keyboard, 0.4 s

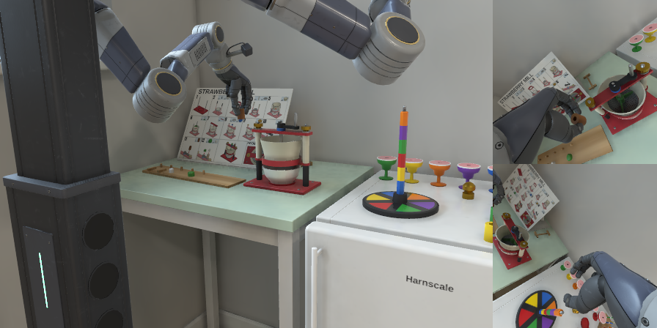R 327 15 1105, 0 100 0, 13 0 99, 40, tips 15 19 124, 24 75 125, 7 74 125, -10 40 66, -21 39 59. L -22 144 1309, 0 100 0, -54 0 -84, 13, tips 15 -33 124, 24 -62 125, 6 -60 125, -10 -43 56, -22 -42 50. Base. Camera 1218, -1 23 97, 100 3 0

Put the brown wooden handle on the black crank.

L> d77 r44 s28 x13
